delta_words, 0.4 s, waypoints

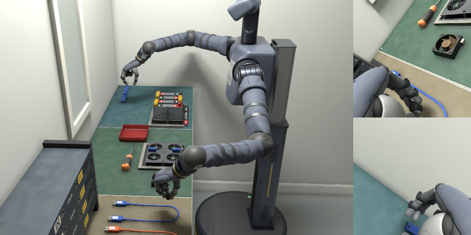R -252 723 1882, 0 100 0, -100 0 3, 26, tips 15 27 124, 24 67 126, 7 67 125, -10 40 66, -21 39 59. L -24 796 1002, 0 100 0, 84 0 -54, 9, tips 14 -34 124, 24 -57 126, 6 -60 125, -9 -40 61, -20 -39 55. Base. Camera 874, 0 45 90, 100 0 0

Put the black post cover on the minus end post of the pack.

R right 0 open 1t500500500i500500500m500501500r500499500l500500500 L right 4 up 67 away 64 cw 4 close 9t502488497i499509498m500506498r500500497l500499497
